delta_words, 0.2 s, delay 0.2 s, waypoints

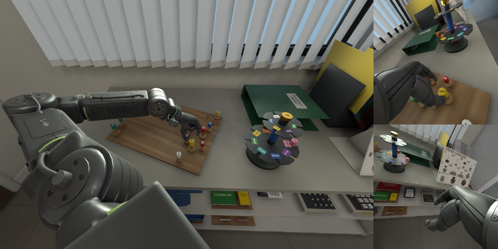R 477 352 -64, -22 96 15, 56 0 83, 26, tips 13 13 104, 13 66 106, 5 37 62, -8 34 56, -18 33 50. L 21 456 395, 14 97 -21, -83 0 -56, 26, tips 12 -13 104, 13 -66 106, 5 -37 62, -8 -34 55, -17 -33 50. Base. Head 49 45. Camera 554, 0 70 71, 100 0 0

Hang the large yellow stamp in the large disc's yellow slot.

R right 0 close 1t500500500m500500500r500500500l500500500 L left 1 down 24 cw 1 close 7t501495500i500506500m500500500r500500499l500500500 B500500500 E499500
